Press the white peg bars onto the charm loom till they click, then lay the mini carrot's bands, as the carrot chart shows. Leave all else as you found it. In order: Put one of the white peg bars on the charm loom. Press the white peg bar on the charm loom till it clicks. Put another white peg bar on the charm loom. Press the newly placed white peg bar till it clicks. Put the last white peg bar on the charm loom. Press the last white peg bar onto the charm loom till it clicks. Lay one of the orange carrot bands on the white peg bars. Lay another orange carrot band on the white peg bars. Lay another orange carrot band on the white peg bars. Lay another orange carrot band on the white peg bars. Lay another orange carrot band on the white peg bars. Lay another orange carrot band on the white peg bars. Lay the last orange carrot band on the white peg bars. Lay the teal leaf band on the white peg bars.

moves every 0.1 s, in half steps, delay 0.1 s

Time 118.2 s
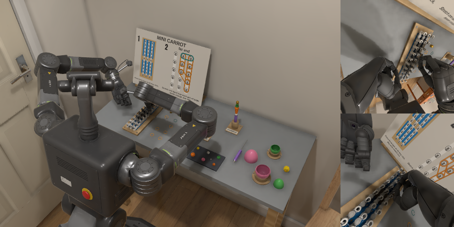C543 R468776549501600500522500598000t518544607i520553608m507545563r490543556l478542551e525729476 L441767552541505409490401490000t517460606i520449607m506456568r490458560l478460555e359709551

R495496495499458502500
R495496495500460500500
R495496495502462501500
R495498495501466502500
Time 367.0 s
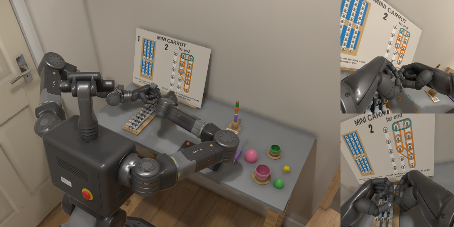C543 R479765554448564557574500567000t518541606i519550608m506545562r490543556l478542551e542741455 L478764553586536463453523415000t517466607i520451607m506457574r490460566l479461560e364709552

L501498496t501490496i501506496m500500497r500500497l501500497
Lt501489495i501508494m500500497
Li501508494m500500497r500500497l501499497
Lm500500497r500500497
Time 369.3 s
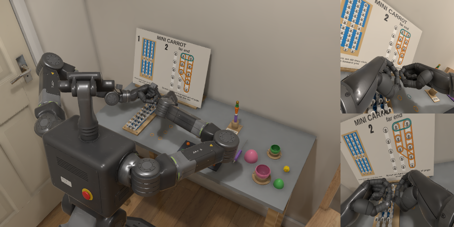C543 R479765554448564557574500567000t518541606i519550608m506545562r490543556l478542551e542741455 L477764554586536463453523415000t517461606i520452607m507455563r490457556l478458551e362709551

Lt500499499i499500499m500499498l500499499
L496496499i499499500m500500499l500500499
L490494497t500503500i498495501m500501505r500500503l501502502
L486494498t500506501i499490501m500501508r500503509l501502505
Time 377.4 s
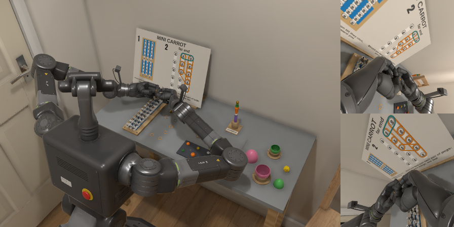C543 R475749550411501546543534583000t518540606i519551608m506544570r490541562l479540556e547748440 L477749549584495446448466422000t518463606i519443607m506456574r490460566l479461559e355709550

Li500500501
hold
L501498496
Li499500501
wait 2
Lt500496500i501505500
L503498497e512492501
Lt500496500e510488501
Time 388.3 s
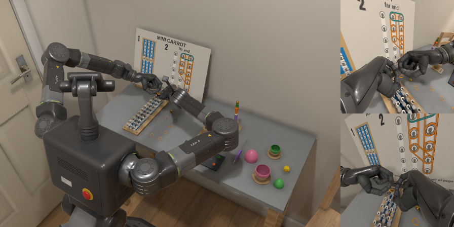C543 R479767563430563534549507587000t519541606i521551609m507545563r490543556l478542551e542726457 L475766566547570446419508442000t516458607i520449608m506455563r490457556l478458551e373695549

R502508507499498487500 L502506507517504505500
R503508505499498487500 L503504505515504506500
R503508503499498489500 L501504504515502506500
R501504502499498489500 L501504504513502506500t502493496i501506496
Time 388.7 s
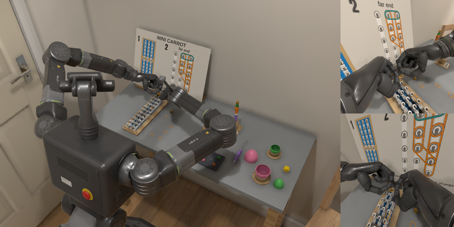C543 R480769565436569533548503588000t519541606i521551609m507545563r490543556l478542551e540725460 L475768568542577453417512445000t516458607i519449608m506455563r490457556l478458551e375694548

R501504502500498492500 L499504504512502503500t503493496i502507496
R501504502500500492500 L501502504512502503500t503492495
R501502502500500494500
Lt500493496i497505497
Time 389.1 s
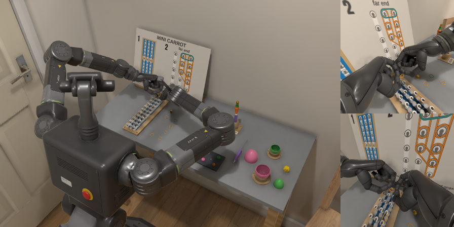C543 R480771566440574532547501588000t519541606i521551609m507545563r490543556l478542551e539724462 L475769569539582459416514448000t519458607i524450608m506455563r490457556l478458551e377693548

Lt499495497i495503498
R501498496 Lt499496497i496502498m500500501r500500501l501500501
Li498503498m500500502
Li500504497
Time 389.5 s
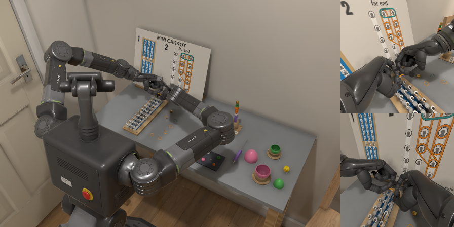C543 R480771566441575531547500588000t519541606i521551609m507545563r490543556l478542551e538724462 L476769569539583460416514448000t516458607i520449608m506455563r490457556l478458551e377692548

Lt502495497i500505497
Lt503494497i501506497m500500499
Lt503493496i502506496r500500499l500500499
R501500496 L498500499t503491495i502508495
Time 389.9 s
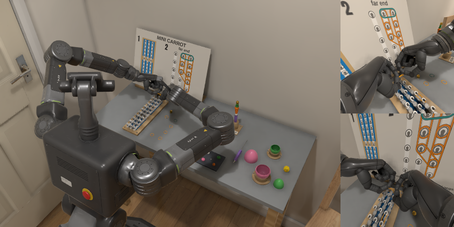C543 R480771566441575531547500588000t519541606i521551609m507545563r490543556l478542551e539724462 L476769569539583460416514448000t516458607i519449608m506455564r490457557l478458552e377692548

R501506496 L498504499m500500499
R501512496 L499508498499500498500
R501514496 L499510498
R501512496 L498512499
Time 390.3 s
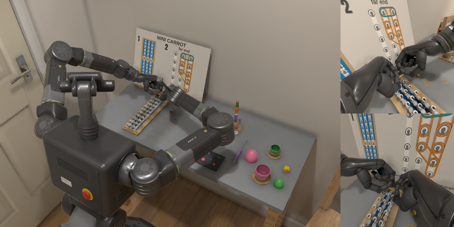C543 R481772566441575531547500588000t519541606i521551609m507545563r490543556l478542551e539725462 L476770569539583460416515448000t515458607i519449608m506455563r490457556l478458551e377694548

R501512496 L498510499499500498500
R504512495 L498508499
R502512494 L498510499
R501512496e500504500 L498510499501500498500
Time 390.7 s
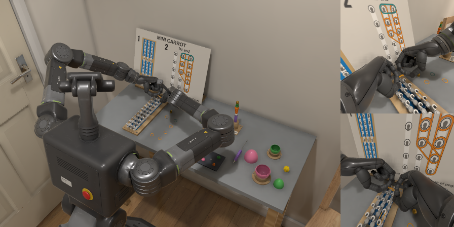C543 R481775565441575531547500588000t519541606i521551609m507545563r490543556l478542551e539727462 L475773569540582459416515448000t515458607i519449608m506455563r490457556l478458551e376697550

R501512496e500504500 L498510499
R503510497e500504500 L498506499499500498500
L499502498
hold
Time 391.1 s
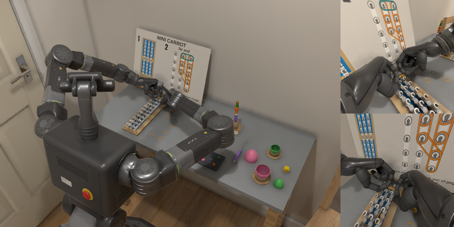C543 R481778565441574531547500588000t519541606i521551609m507545563r490543556l478542551e539728462 L475775569541581459416516448000t516458607i519449608m506455563r490457556l478458551e375699550

R501498496
hold
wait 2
R502498494
R500498492 L497496497
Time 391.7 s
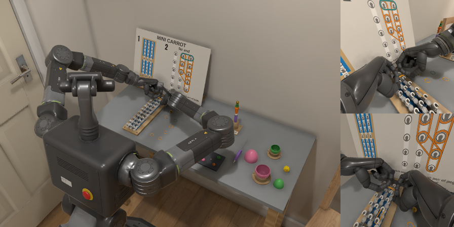C543 R481778565441574531547500588000t519541606i521551609m507545563r490543556l478542551e539728462 L476775569541581458416516448000t516458607i519449608m506455563r490457556l478458551e375700551

R498498491 L495496495
R498498491 L493496494
R498500491 L493496494
R498500491 L495496495
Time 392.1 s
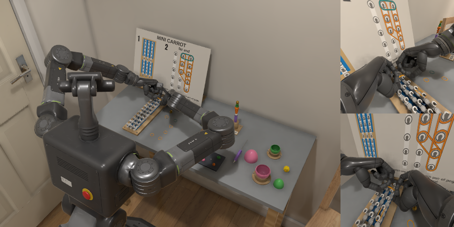C543 R480778564441575531547500588000t519541606i521551609m507545563r490543556l478542551e539729462 L475775568542581458416516448000t516458607i519449608m506455563r490457556l478458551e374700551

R496500491 L495496495
R498498491 L495496495
hold
R500498494
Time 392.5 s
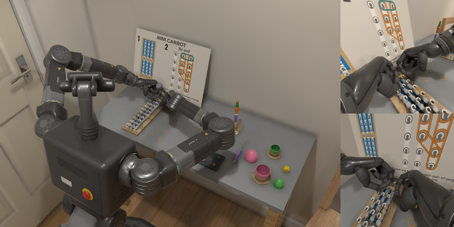C543 R480778563441574531547500588000t519541606i521551609m507545563r490543556l478542551e539729461 L474775567542581458416516448000t516458607i519449608m506455563r490457556l478458551e373700550

hold
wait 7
R501502496
R501504496
R501504496
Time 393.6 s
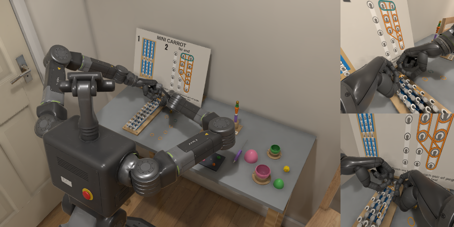C543 R480778563441574531547500588000t519541606i521551609m507545563r490543556l478542551e540729461 L474775567542581458416516448000t516458607i519449608m506455563r490457556l478458551e373700550

R501504496
R501506496
hold
R500504494
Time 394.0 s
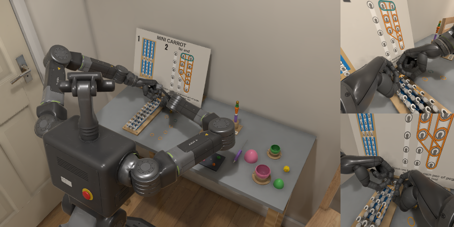C543 R480779563441574531547500588000t519541606i521551609m507545563r490543556l478542551e539730461 L474775567542581458416516448000t516458607i519449608m506455563r490457556l478458551e373700550

hold
R501502496
hold
hold
hold
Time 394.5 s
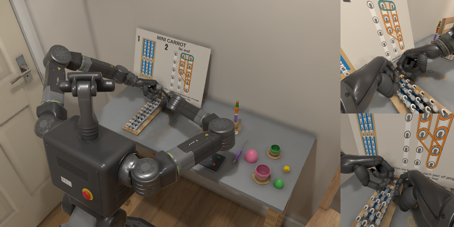C543 R479779563441574531547500588000t519541606i521551608m507545563r490543556l478542551e539730461 L474775567542581458416516448000t516458607i519449608m506455563r490457556l478458551e373700550

R503502497 L498498499
R504502499 L499498502
R504502501
R504502501 L501498502
R506502502
R506502502 L501498502
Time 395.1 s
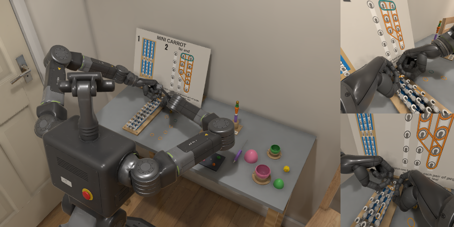C543 R480780563441574531547500588000t519541606i521551608m507545563r490543556l478542551e539730461 L474776568542581458416516448000t516458607i519449608m506455563r490457556l478458551e374700550

L500498500
R501500496 L499498498
R500500492 L495498496
R500500492 L495498495
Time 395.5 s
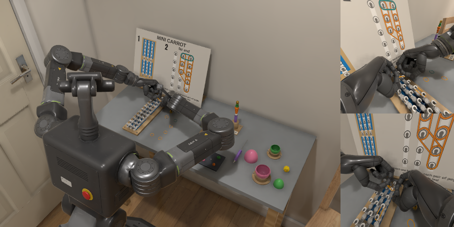C543 R480780564441574531547500588000t519541606i521551608m507545563r490543556l478542551e539730461 L475776568542581458416516448000t516458607i519449608m506455563r490457556l478458551e374700551

R498500491 L495498495
R498500491 L496498493
hold
hold
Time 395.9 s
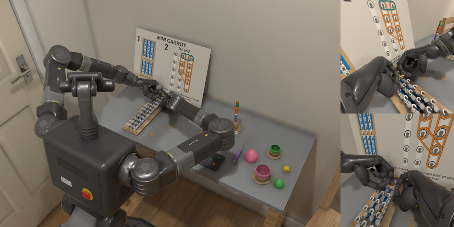C543 R479780563441574531547500588000t519541606i521551609m507545563r490543556l478542551e539731461 L474776568542581458416516448000t516458607i519449608m506455563r490457556l478458551e373700550

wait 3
R501498496t500508495i500490493 Lt503490494i502509494
R501494496t500509495 L498498493
R500492494
R500492494 L496496493
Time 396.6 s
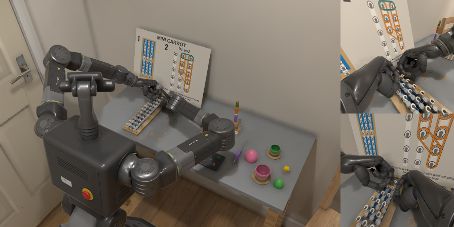C543 R479779563441574531547500588000t518541606i520551608m507545563r490543556l478542551e539731461 L474776567541581458416516448000t515458607i519449608m506455563r490457556l478458551e373700550

R500494492 L496498493
R498496491
R496498491 L496498493
R496500491
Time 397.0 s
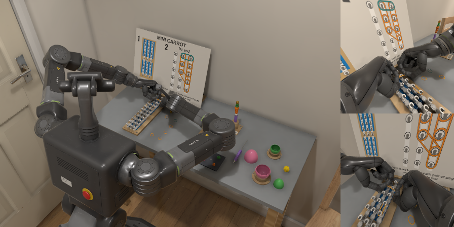C543 R479779562441575531547500588000t518541606i519551609m507545563r490543556l478542551e540730460 L474776566541581458416516448000t515458607i519449608m506455563r490457556l478458551e372699550

R497500489 L496498493
R497500489 L496498493
R496502491
R498504493 Li502510493
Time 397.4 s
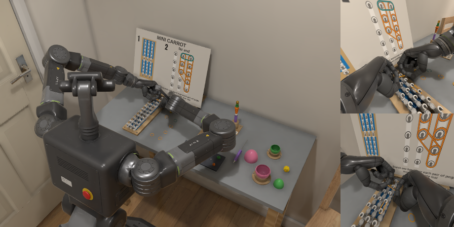C543 R478779561441574532547500588000t518541606i519551609m507545563r490543556l478542551e540731460 L473776566541581458416516448000t515458607i519449608m506455563r490457556l478458551e372699550

R500506494e500500500
R500506494
R500508494
hold
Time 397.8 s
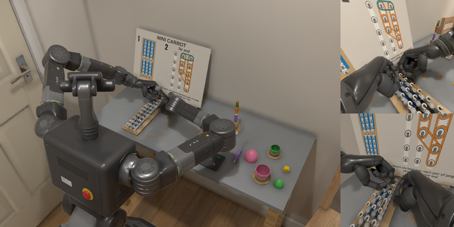C543 R478780561441574532547500588000t518541606i519551609m507545563r490543556l478542551e540731460 L473776566541581458416516448000t516457607i520449608m506455563r490457556l478458551e372699550

R500506494
hold
hold
hold
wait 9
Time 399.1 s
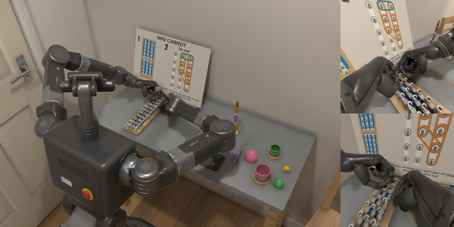C543 R479781561441574532547500588000t518541606i519551608m507545563r490543556l478542551e540731460 L473776566541581458416516448000t516457607i520449608m506455563r490457556l478458551e372699550

hold
R499502498 L493496494
R501504498 L492496492
R500504500
R502502501
R503502503
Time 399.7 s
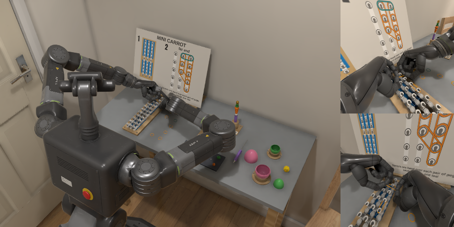C543 R479781561441574532547500588000t518541606i519551608m507545563r490543556l478542551e540732460 L473776565541581458416516448000t516457607i520449608m506455563r490457556l478458551e371699550

R505500504
R503502503
R504500501
R504502499
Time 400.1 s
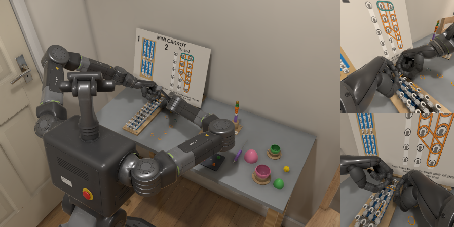C543 R479781563441574531547500588000t518541606i519551608m507545563r490543556l478542551e539731461 L473776565541581458416516448000t516457607i520449608m506455563r490457556l478458551e371699550

hold
hold
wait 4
L498496499
R503500497 L499496502e501506502
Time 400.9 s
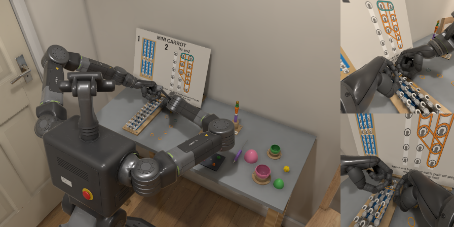C543 R480781563441574531547500588000t518541606i519551608m507545563r490543556l478542551e539731461 L473776565541581458416516448000t516457607i520449608m506455563r490457556l478458551e371699550

L501496504e505508504
L502496507e508504502
R503502497 L502496507e508504502
L502496507
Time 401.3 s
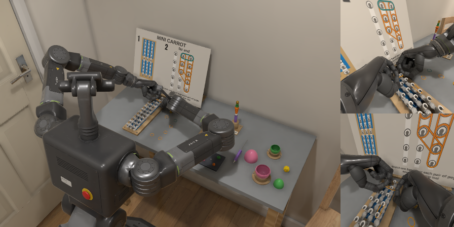C543 R480781563441574531547500588000t518541606i519551608m507545563r490543556l478542551e539731461 L473776566541581458416516448000t516457607i520449608m506455563r490457556l478458551e372700550

L502496509
L502496509
hold
hold
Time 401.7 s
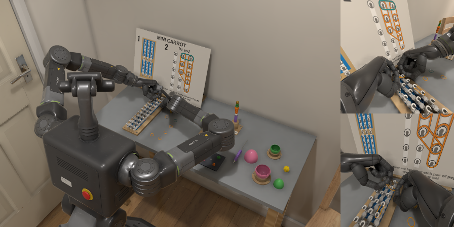C543 R480781563441574531547500588000t518541606i519551608m507545563r490543556l478542551e539731461 L474776568541581458416516448000t516457607i520449608m506455563r490457556l478458551e373700551

hold
hold
hold
L501498498
hold
hold
R505502497
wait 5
Lt503495496i501505496m500501503r500501502l500501501
Lt502503498i500497498m500502507r500501504l501502505
Lt502507499i499493499m500500508r500502505l501503506
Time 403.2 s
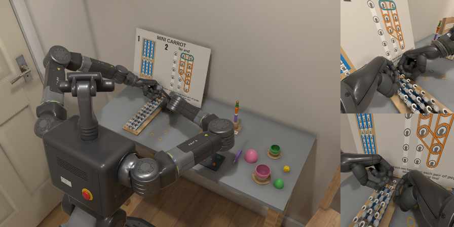C543 R480781563441574531547500588000t518541606i519551608m507545563r490543556l478542551e539731461 L474776568541581458416516448000t516458607i520449608m506455563r490457557l478459551e373700551

Lt501508500i498492500m500499507r500501504l501501507
Lt500508501m500500505
Lt500505501i499498501r500500502
Lr500500502l500500501
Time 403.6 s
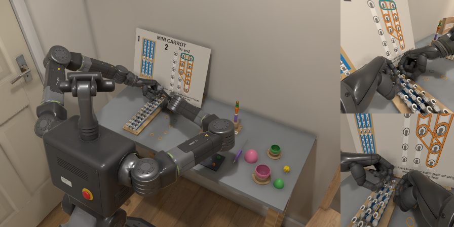C543 R480781563441575531547500588000t518541606i519551608m507545563r490543556l478542551e539731461 L474776568541581458416516448001t518465606i519441608m506456572r490459562l479461558e373700551

Lt500502501r500500502
Lr500500502
Lr500500502
hold
Lt499500501r500501501
hold
Lt499500500
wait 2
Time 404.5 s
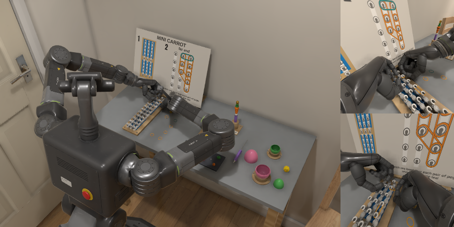C543 R480781563441575531547500588000t518541606i519551608m507545563r490543556l478542551e539731461 L474776568541581458416516448002t518466607i518441608m506457574r490460566l478461559e373700551

Lt499499500
hold
hold
hold
Lt499499499
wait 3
R500496500 L496486501t499499500
R499496504 L488472505499500498500
R499496504 L473468507491500493500
R498498501 L456476509484498489500t501500500
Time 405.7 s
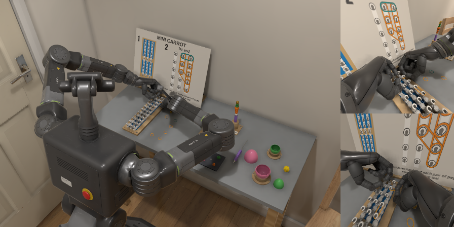C543 R480781564441575531547500588000t518541606i519551608m507545563r490543556l478542551e539731461 L473773568542581458416516448001t517465606i518441608m506457574r490460566l478461559e372699550

R497498497 L437482511477496485500
R495498495 L426482513470496481500
R496498493 L419482515469496479500
R496498491 L423482514469496479500
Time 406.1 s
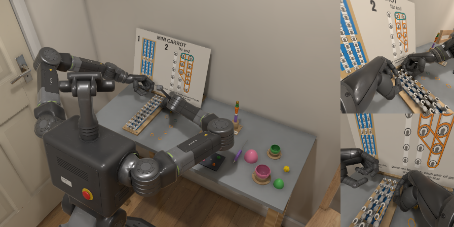C543 R480781564441575531547500588000t518541606i519551608m507545563r490543556l478542551e539731462 L462769571550569448419516443001t518465606i518441608m506457574r490460566l478461559e360702549

R496498491 L435486511474496482500
R498498491 L450490507478498488500
R498498491 L472492503488498492500
R498498491 L490494499495500496500
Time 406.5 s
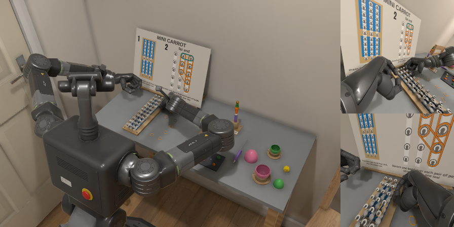C543 R479781563441575531547500588000t518541606i519551608m507545563r490543556l478542551e539732461 L449766573559552438423515438001t518465606i518441608m506457574r490460566l478461559e349707547

R498498493
hold
hold
hold
hold
